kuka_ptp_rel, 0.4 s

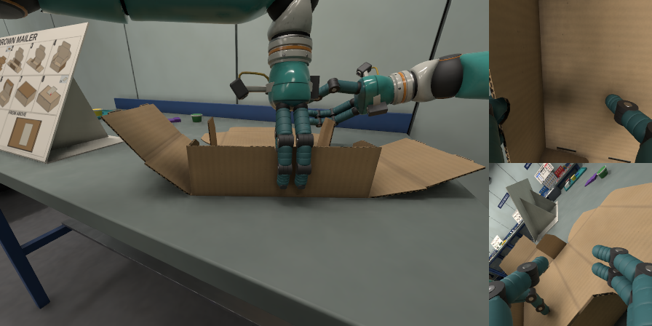R joints 74 49 -45 56 141 -60 50, 666 -116 95, 22 94 -27, 68 -35 -65, 50, tips 0 -34 145, 12 33 146, -12 33 147. L joints 100 24 -68 71 92 -95 -111, 487 -40 27, -17 -2 -98, 98 3 -17, 85, tips 0 49 144, 12 -52 146, -12 -53 146. Torso joints 437. Base. Head 4 22. Camera 195 6 152, 92 6 -38, 6 -100 0

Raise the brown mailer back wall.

R: PTP_REL {A1 -5.62, A2 -1.58, A3 5.23, A4 3.20, A5 -0.94, A6 3.06, A7 2.27}
R: GRIP(56.4)
R: SET_thumb({thumb_x 0.0, thumb_y -3.7, thumb_z 0.9})
R: SET_index({index_x 0.0, index_y 4.7, index_z 1.0})
R: SET_middle({middle_x 0.0, middle_y 4.7, middle_z 0.0})
L: PTP_REL {A1 0.06, A2 0.04, A3 0.03, A4 0.09, A5 0.01, A6 -0.03, A7 0.08}
L: GRIP(87.9)
